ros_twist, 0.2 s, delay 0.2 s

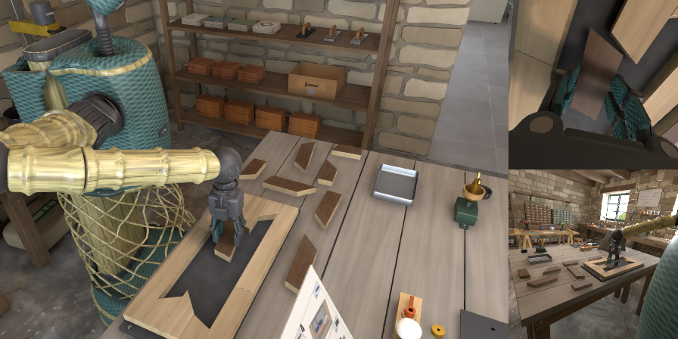R 559 -349 47, -1 -1 -100, 100 2 -1, 48. Camera 841 -1050 800, -23 78 -58, 96 27 -1

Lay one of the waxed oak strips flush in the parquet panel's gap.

twist: {linear: {x: 0.012, y: -0.001, z: 0.016}, angular: {x: 0.00, y: 0.01, z: -0.13}}
gripper: {position: 0.037}
